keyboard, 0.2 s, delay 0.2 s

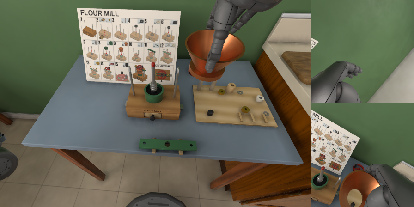R 114 168 280, -11 99 5, 23 -3 97, 96, tips 15 -16 121, 21 112 120, 3 107 125, -12 106 122, -28 104 103. L -424 169 203, 0 -100 0, 20 0 -98, 96, tips 15 11 123, 21 -104 125, 4 -105 125, -12 -105 122, -28 -103 103. Base. Head 4 45. Camera 1292, -1 79 62, 100 1 0

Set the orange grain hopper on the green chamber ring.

R> a24 f5 w18 k1 x1
